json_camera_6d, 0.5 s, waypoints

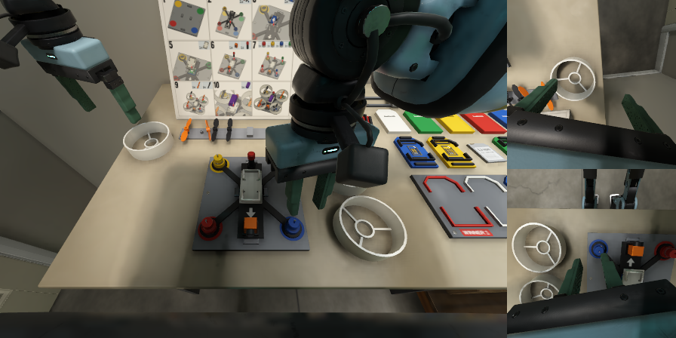R 78 49 271, 5 78 63, -97 19 -15, 32. L -291 -119 369, 0 62 79, -94 -26 21, 110. Base. Head 0 52. Camera 317, 0 -62 -79
{"right": {"position": [0.078, 0.049, 0.271], "rotation": [0.237, 0.599, -0.765, -0.970, 0.187, -0.154], "gripper": 0.032}, "left": {"position": [-0.291, -0.119, 0.369], "rotation": [-0.338, 0.743, -0.579, -0.941, -0.263, 0.211], "gripper": 0.110}, "base": [0.000, 0.000, 0.000], "head": [0.002, 0.906]}

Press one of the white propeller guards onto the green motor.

{"right": {"position": [0.162, -0.014, 0.313], "rotation": [0.136, 0.740, -0.659, -0.991, 0.105, -0.086], "gripper": 0.089}, "left": {"position": [-0.290, -0.120, 0.369], "rotation": [-0.338, 0.742, -0.579, -0.941, -0.264, 0.211], "gripper": 0.110}, "base": [0.000, 0.000, 0.000], "head": [0.001, 0.906]}
